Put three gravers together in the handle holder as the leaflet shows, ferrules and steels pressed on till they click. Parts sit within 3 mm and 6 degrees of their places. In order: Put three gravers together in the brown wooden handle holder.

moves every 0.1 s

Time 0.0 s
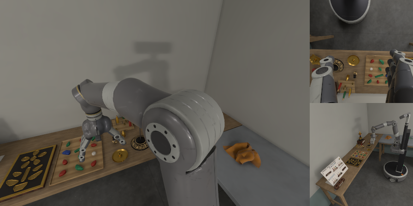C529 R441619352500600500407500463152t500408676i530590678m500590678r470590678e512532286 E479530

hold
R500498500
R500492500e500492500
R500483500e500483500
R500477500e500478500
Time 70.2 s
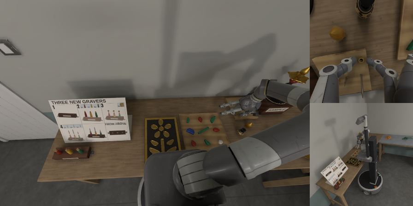C554 R649695366495600501401495516026t500474676i530625657m500524678r470625657e621573288 E494554

Rt500504500
Rt500506500m500494500
Rt500506500m500494500
Rm500494500
Rt500501499m500498499
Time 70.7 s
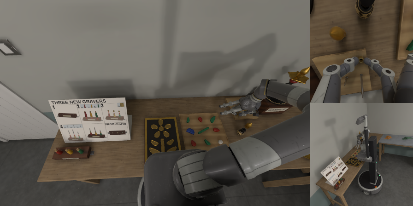C554 R649695366495600501401495516012t500481676i530625657m500516679r470625657e621573288 E494554

Rt500503498i500499501m500494497r500499501
Rt500506497i500494505m500490495r500494505
Ri500490508m500491496r500491508
Re498498503
Ri500492506r500492506e493492510
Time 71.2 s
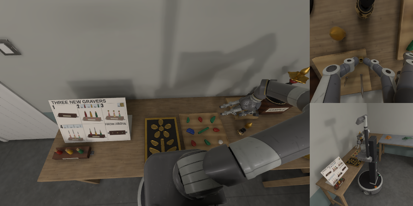C554 R649695366495600501401495516011t500481676i530617664m500515678r470618663e621573289 E494554

R500500500i500492506r500492506e488487516
Ri500492505r500492506e486486518
Ri500492505r500492505e486487518
Ri500492505r500496503e486489517
Ri500492505e485490517
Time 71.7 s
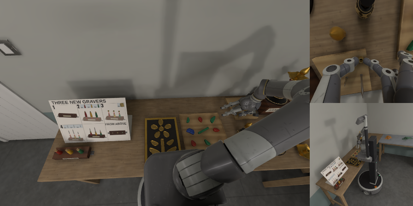C554 R650695366495600501401495516011t500481676i530606671m500515678r470606671e614566297 E494554

Rr500498501e485491518
Ri500497502r500500499e485492518
Re486494517
Re486495517
Ri500501499e485495518
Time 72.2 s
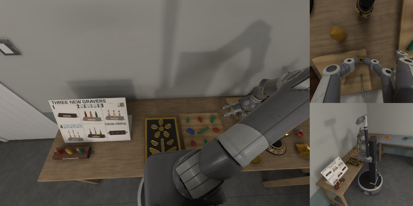C554 R649695366495600501401495516011t500481676i530600675m500515678r470602674e606562307 E494554

Re485497518
R497495500e486494513
R492486499i500498500e487487503
R480478498e483478496
R462474496i500496502
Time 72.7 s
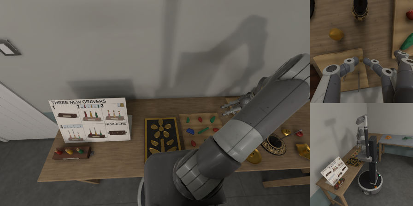C554 R645690366495600501401495516011t500481676i530599674m500515678r470602674e597556311 E494554

R447473495i500496502
R439474494
R436476494499499501500
R435476494499498501500
R435476494499497501500
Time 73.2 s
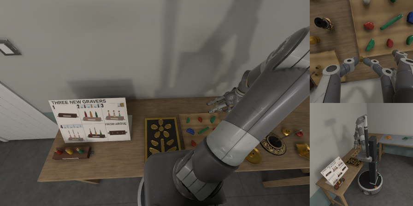C554 R613676363496600501401496514011t500481676i530595676m500515678r470602674e577537304 E494554

R435477493499496501500
R435478492499495501500
R435478491499495501500
R435479490499495501500
R434480489500495501500
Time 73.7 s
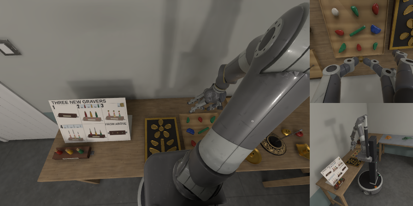C554 R581665358496600501400496507011t500481676i530595676m500515678r470602674e556524292 E494554

R434482487500495501500
R434483485499494501500
R434485484499494501500
R435487482499494501500
R435488480499494501500
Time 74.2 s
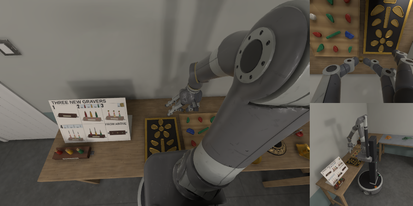C554 R541655349496600500400496495011t500481676i530595676m500515678r470602674e540519276 E494554

R435489478499494502500
R435491477499494502500
R435493476499494501500
R435494476500494501500
R434495477500494502500
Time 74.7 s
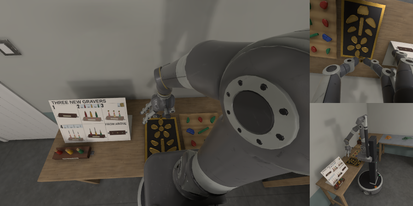C554 R506650336496600500401496484011t500481676i530595676m500515678r470602674e532518263 E494554

R434497477499494502500
R433499479499494501500
R432501480499493501500
R432502481499493502500
R432502481499494502500
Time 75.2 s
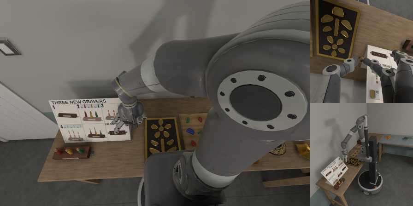C554 R470650324496600499404496473011t500481676i530595676m500515678r470602674e530519274 E494554

R432503482500494502500
R431505483500494501500
R431507484500494501500e470520550
R431508485500495502500
R431508485500495502500
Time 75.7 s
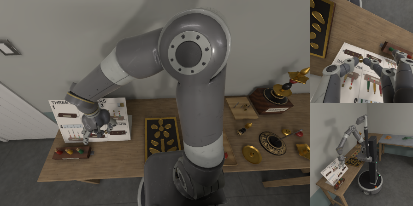C554 R433653314496600498407496463011t500481676i530595676m500515678r470602674e516528299 E494554

R431508485500495501500
R431509486500495501500
R432509487500495502500
R433508487500496502500
R433509486500497502500
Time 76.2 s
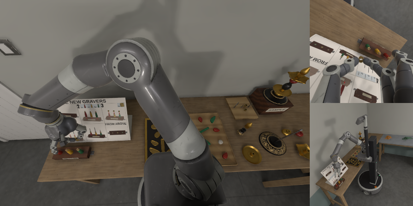C554 R396658306497600497411495455011t500481676i530595676m500515678r470602674e488545308 E494554

R432510486501498501500
R435513487501499501500
R441517488
R455520492
R474520497
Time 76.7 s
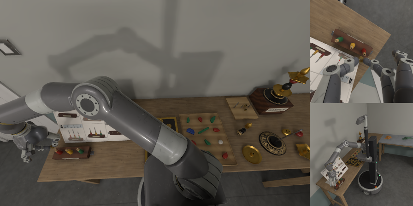C554 R364666298497600497412496453011t500481676i530595676m500515678r470602674e462569301 E494554

R489515500
R497507502
hold
R500500501
R500500501500500501500
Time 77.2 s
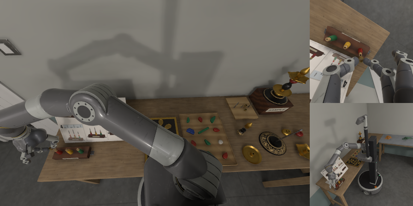C554 R361670298496600497412495453011t500481676i530595676m500515678r470602674e459573301 E494554

hold
hold
hold
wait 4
R501509500
R501518500
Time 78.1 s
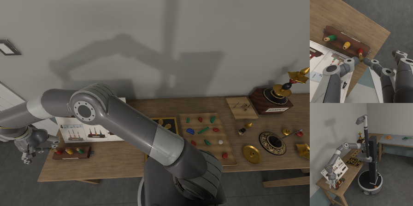C554 R361673298495600497412495453011t500481676i530595676m500515678r470602674e459573301 E494554

R500518500t500506498m500493498
R500513500
R501510500
R500508500
R500504500
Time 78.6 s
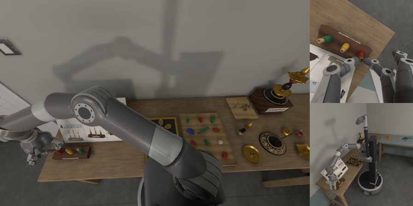C554 R361679298495600497412495453011t500481675i530595676m500516678r470602674e458576302 E494554

hold
hold
R500500500
hold
hold
hold
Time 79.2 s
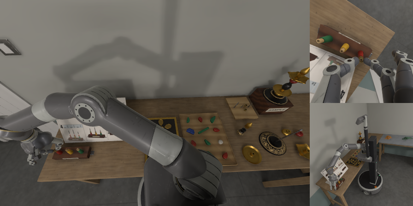C554 R361679298495600497412495453011t500482675i530595676m500516678r470602674e457576302 E494554

hold
Rt500512495i500505498m500481492r500509494
Rt500521491i500506497m500468484r500510494
R500501500t500527487i500503498m500460477r500508495
R500502500t500526487i500499500m500461477r500504497
R501507500t500519490i500497501m500470481
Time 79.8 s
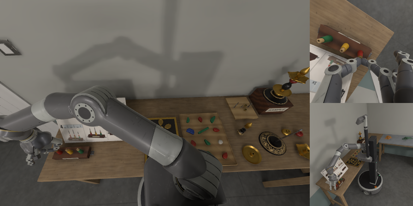C554 R361679298495600497412494453000t500489673i530599674m500506675r470609669e457576302 E494554

R501509500t500520490i500497501m500469481
R501511500t500501500i500524484m500494498r500514489
R501512500t500511495i500519489m500480490r500508494
R502513500t500520490i500509495m500467480r500500499
R502514501i500494504r500492506
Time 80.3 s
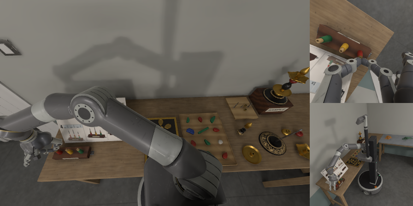C554 R360679298494600498412494453000t500489673i530615664m500507675r470617663e457577302 E494554

Rr500492505
Ri500492505r500492505
Ri500492505r500492505
Ri500492505r500492505
R502512500t500519490i500493503m500467480r500493504
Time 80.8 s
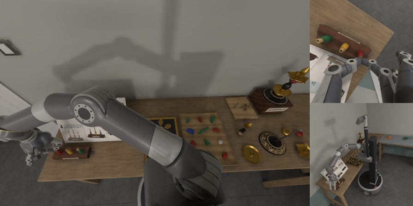C554 R360679298494600498412494453000t500489673i530602673m500507675r470603672e457577302 E494554

R502506500t500511495i500503498m500478488r500502499
R502498501t500496500i500516490m500500498r500514491
R505488501t500486503i500518489m500516503r500516490
R512478503t500485503i500520486m500518503r500516489e513482507
R531476506r500513489e526468514
